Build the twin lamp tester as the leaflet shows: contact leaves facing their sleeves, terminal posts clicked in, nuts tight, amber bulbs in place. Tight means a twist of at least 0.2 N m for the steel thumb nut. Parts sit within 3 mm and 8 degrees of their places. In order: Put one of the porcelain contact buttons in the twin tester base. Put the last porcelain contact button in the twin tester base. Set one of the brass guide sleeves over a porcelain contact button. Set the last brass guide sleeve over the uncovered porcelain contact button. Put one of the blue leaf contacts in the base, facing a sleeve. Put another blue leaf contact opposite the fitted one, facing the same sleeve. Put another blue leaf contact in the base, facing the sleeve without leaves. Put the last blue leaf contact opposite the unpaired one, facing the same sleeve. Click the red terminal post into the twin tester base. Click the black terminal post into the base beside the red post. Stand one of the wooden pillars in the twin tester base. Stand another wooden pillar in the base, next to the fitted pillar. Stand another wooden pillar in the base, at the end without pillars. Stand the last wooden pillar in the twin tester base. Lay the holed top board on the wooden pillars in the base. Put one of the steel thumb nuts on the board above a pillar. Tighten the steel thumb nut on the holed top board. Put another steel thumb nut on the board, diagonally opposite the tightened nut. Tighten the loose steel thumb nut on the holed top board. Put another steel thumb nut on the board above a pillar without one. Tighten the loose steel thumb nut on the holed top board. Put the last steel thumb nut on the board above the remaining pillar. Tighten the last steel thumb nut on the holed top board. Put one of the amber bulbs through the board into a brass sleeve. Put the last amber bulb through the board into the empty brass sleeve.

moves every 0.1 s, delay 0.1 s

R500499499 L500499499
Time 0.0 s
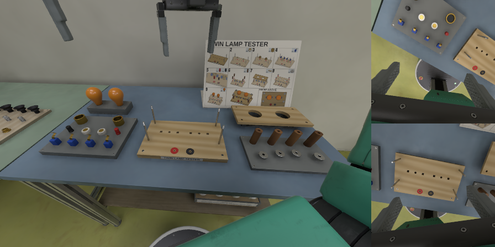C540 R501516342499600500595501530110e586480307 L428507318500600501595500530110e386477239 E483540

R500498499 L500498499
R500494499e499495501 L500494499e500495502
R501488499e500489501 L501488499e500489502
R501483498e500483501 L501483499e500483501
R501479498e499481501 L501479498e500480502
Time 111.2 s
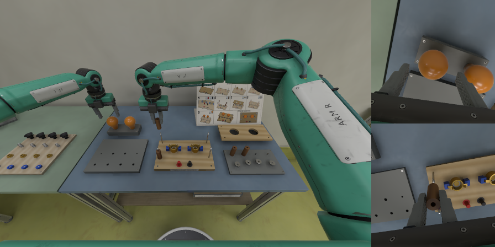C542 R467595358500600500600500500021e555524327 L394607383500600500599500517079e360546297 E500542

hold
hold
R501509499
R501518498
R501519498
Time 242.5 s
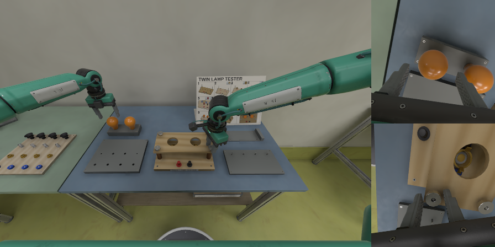C542 R527614336500600500469500595036e606515312 L394608384500600500599500517079e360547297 E500542

R501500499500457500500
R501499500500444500500e505512503
R501499500500442500500
R500499499501442500500
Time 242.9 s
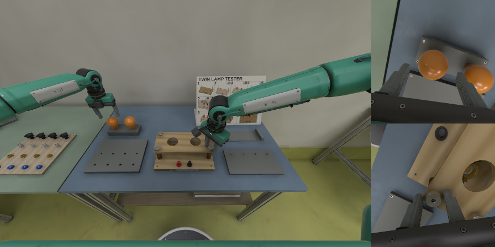C542 R527614336500600500427500568036e608518313 L394607384500600500599500517079e360547297 E500542

R501499499500442500500
R501499499500442500500e504511503
R501500499500442500500
R501500499500442501500
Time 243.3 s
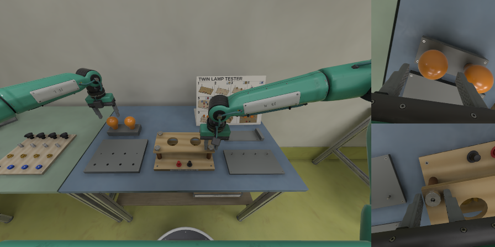C542 R527614336500600500402501482036e611524314 L394607384500600500599500517079e360547297 E500542

R501500499500442500500e503510502
R501499499500442500500
R500499499500442500500
R501499499500443500500e504508501
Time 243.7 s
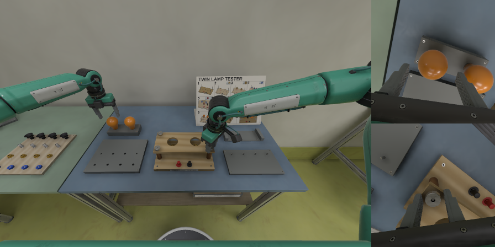C542 R527614336500600500448501415036e613528314 L394608384500600500599500517079e360547297 E500542

R501500499500442500500
R500499499500442500500
R501499499500442500500e502508501
R501500499500442500500
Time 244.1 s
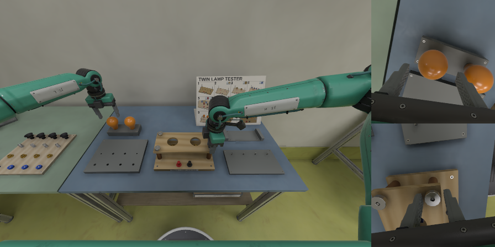C542 R527614336500600501518501402036e613531314 L394607384500600500599500517079e360547297 E500542

R501500499500442500500
R500499499499442500500e501507502
R501499499500443500500
R500499499500442500500
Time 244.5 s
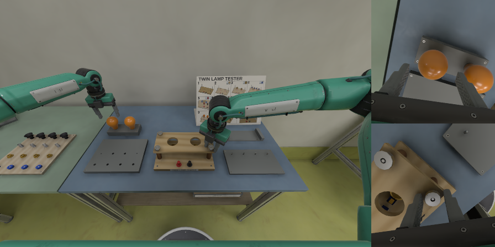C542 R527614336500600500590500456036e615534315 L394607384500600500599500517079e360547297 E500542

R501500499500442500500e502507501
R501499500500443500500
R501499499500442500500
R501500499500442500500e501506501
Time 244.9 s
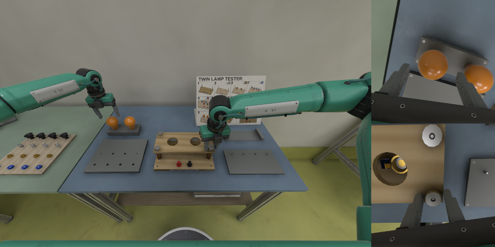C542 R527614336500600501596500527036e615536315 L394607384500600500599500517079e360547297 E500542

R501500499500446500481
R500499499500463500500
R500499499500483500500
R500499499501495500500
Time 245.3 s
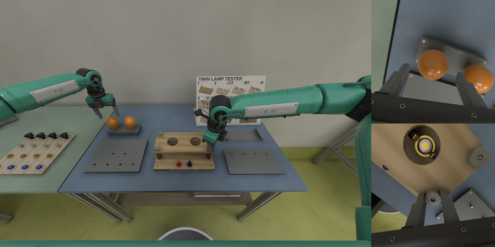C542 R527614336500600500555500584025e616538315 L394607384500600500599500517079e360547297 E500542

hold
R501499499500500500500
hold
hold
hold
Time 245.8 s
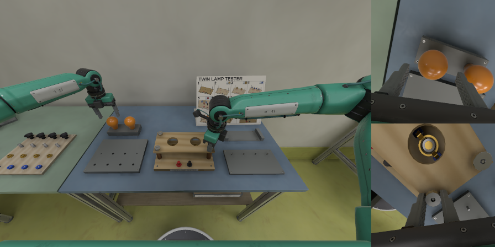C542 R527614336500600501551500586025e616538315 L394607384500600500599500517079e360547297 E500542

R500499499500523500500e498497501
R500499499500546500500
R500499499500557500500e498493500
R500499499500558500500
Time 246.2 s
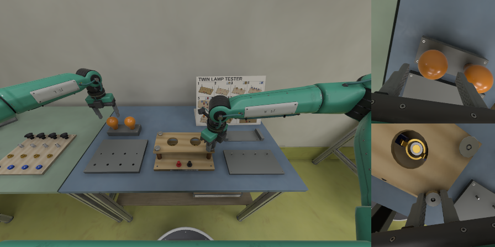C542 R527614336500600500581500558025e615537315 L394607384500600500599500517079e360547297 E500542

R500499499500558500500
R501499499500558500500e498495500
R501499499501558500500
R500499499501558500500
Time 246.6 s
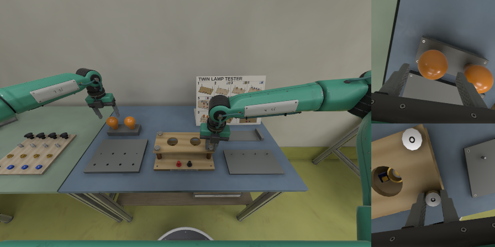C542 R527614336500600500598500479025e615535315 L394607384500600500599500517079e360547297 E500542

R500499499500558500500e498493500
R500499499500558501500
R500499499500558500500
R500499499501558500500e497494500
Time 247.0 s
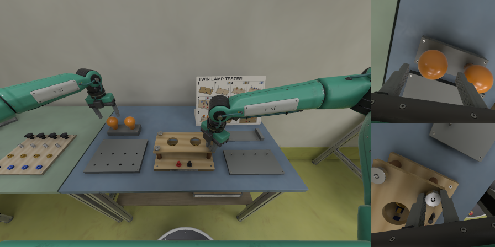C542 R527614336500600500540500409025e614532315 L394607384500600500599500517079e360547297 E500542

R500499499501558500500
R500499499501558500500e498491499
R501499499500558500500
R501499498500558500500e497492499
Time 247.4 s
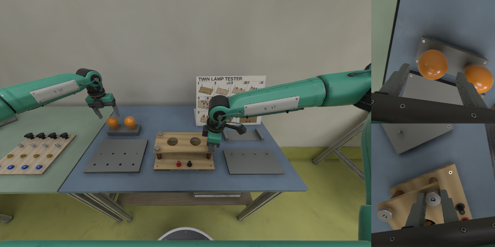C542 R527614336500600500469500405025e613529314 L394607384500600500599500517079e360547297 E500542

R500499498501558500500
R500499498501558500500e494491500
R500499498500558500500
R500499498500558500500e495492500
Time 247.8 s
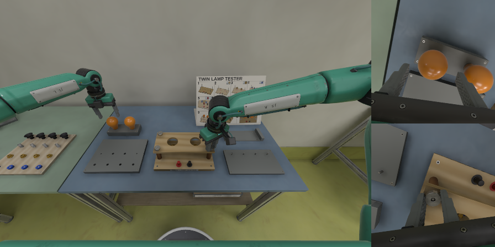C542 R527614336500600501409501459025e611525314 L394607384500600500599500517079e360547297 E500542

R500499498500558500500e495489499
R500499498500558500500
R500499498500558500500
R500499498500558500500e493489499
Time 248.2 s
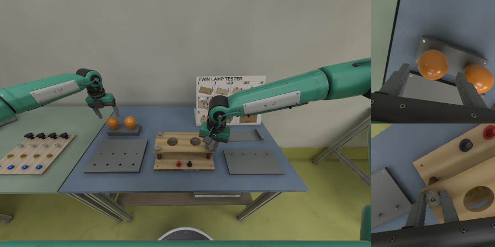C542 R527614336500600501408500540025e609521313 L394607384500600500599500517079e360547297 E500542

R500499498500558500500
R500499498500554500511
R500499498500536500500
R501499499501513500500
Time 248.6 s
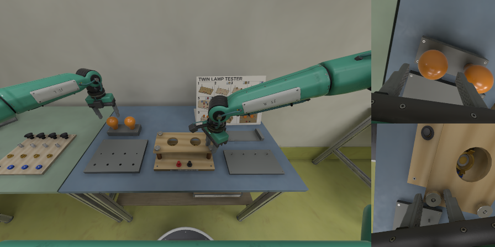C542 R527614336500600500463500593036e607517312 L394607384500600500599500517079e360547297 E500542

R501499499500482500500
R501499499500457500500e504509502
R501500500500445500500
R501499499500442500500
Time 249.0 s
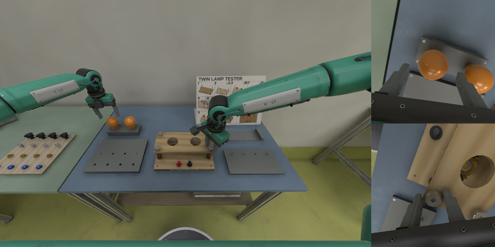C542 R527614336501600501435500576036e607517312 L394607384500600500599500517079e360547297 E500542

R501499499500442501500e506511502
R501499499500442501500
R501500499500442500500
R501500499500442500500
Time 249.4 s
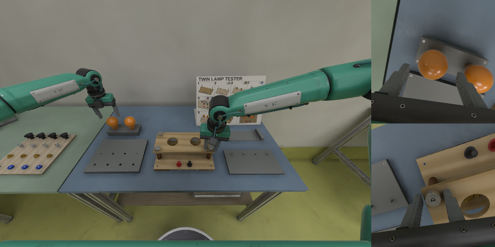C542 R527614336500600500400500502036e610522313 L394607384500600500599500517079e360547297 E500542

R501500499500442500500e503510502
R501499499500443500500
R500499499500442500500
R500499499500442500500e504509502
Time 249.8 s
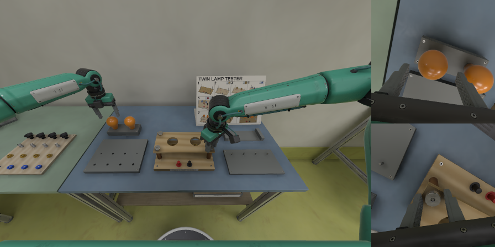C542 R527614336500600500439500421036e612527314 L394607384500600500599500517079e360547297 E500542

R501499500500442500500
R501500499500442500500
R501500499500442500500e504508501
R501499499500442500500
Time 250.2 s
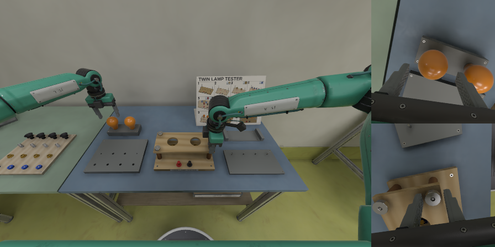C542 R527614336500600501518501402036e614531314 L394607384500600500599500517079e360547297 E500542

R501499499500443500500
R500500499500443500500e501508502
R501499499500442500500
R501499499500442500500
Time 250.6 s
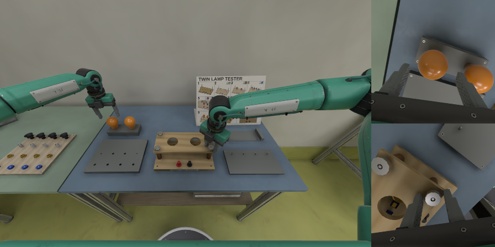C542 R527614336500600501579500438036e614533315 L394607384500600500599500517079e360547297 E500542

R501499499500442500500e501507501
R501500499500442500500
R500499499500442500500
R500499499500442500500e501505501
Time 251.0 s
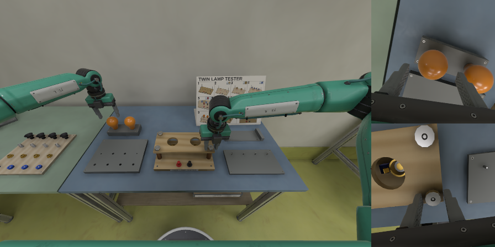C542 R527614336500600501596500527036e616537315 L394607384500600500599500517079e360547297 E500542

R501499499500442499500
R501499499500446499480
R501500499500464500500
R501500500500483500500
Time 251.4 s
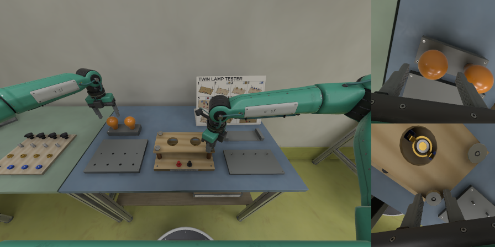C542 R527614336500600501558499582026e616538315 L394607384500600500599500517079e360547297 E500542

R500500499500495500500
hold
hold
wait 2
R501500499500523500500e499496500
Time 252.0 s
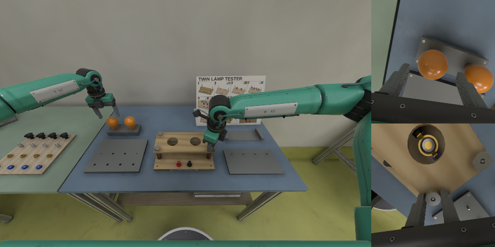C542 R527614336500600500551500586025e616539315 L394607384500600500599500517079e360547297 E500542

R501500499500546500500
R500500499500557500500e499494500
R500500499501558500500
R500500499501558500500
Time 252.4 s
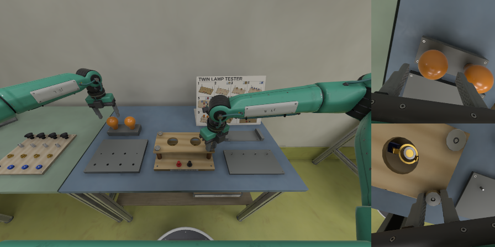C542 R527614336500600500592500540025e615537315 L394607384500600500599500517079e360547297 E500542

R500500499500558500500e499495500
R500500499500558501500
R500500499500558501500e497495500
R500500499500558500500
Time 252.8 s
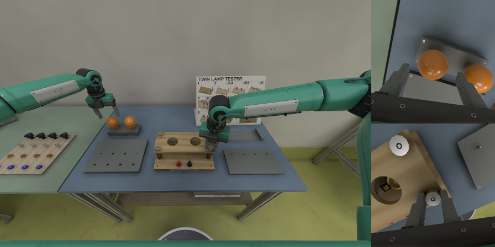C542 R527614336500600500591500459025e615534315 L394607384500600500599500517079e360547297 E500542

R500500499501558500500e497493500
R500499499501558500500
R500499499500558500500e497493500
R500499499500558501500
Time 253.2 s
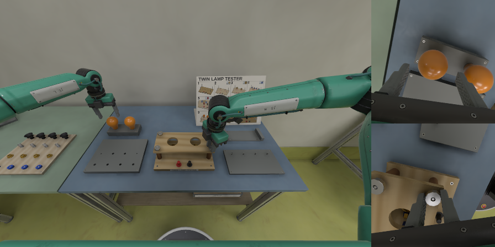C542 R527614336501600500520500402025e613531314 L394607384500600500599500517079e360547297 E500542

R500499499501558501500
R500499499501557500500e498492499
R500499499500557500500
R500499498500558500500e494491500
